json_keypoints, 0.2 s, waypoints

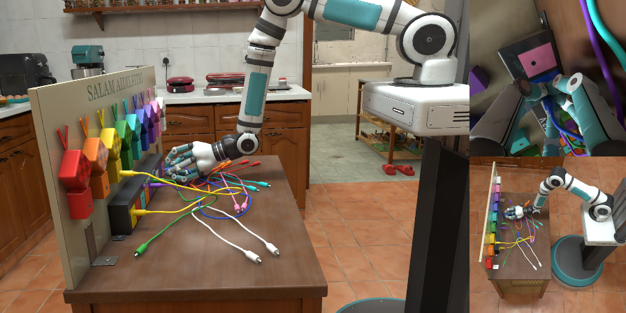R 728 -131 840, 95 2 -32, -12 95 -29, 4, tips 0 -6 144, 9 -4 141, 8 6 141, 2 13 144, -11 -5 141. Base. Camera 515 908 1184, 1 -96 -28, -100 0 -4
{"arm": {"points": [614.1, -133.2, 878.5, 729.2, -142.4, 843.7, 726.5, -119.9, 836.8], "thumb": [0.0, -6.1, 143.9], "index": [8.9, -3.9, 140.9], "middle": [8.0, 5.6, 141.2], "ring": [1.9, 13.4, 144.2], "little": [-10.8, -5.3, 140.7]}, "base": [0.0, 0.0, 0.000]}

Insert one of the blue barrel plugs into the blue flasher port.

{"arm": {"points": [624.1, -132.8, 878.5, 739.9, -148.3, 845.5, 735.8, -113.9, 835.0], "thumb": [0.0, 13.6, 129.2], "index": [-12.4, 4.4, 124.4], "middle": [-8.1, -10.5, 123.9], "ring": [12.2, -16.8, 119.8], "little": [8.5, 3.1, 126.1]}, "base": [-0.1, 0.2, 0.000]}
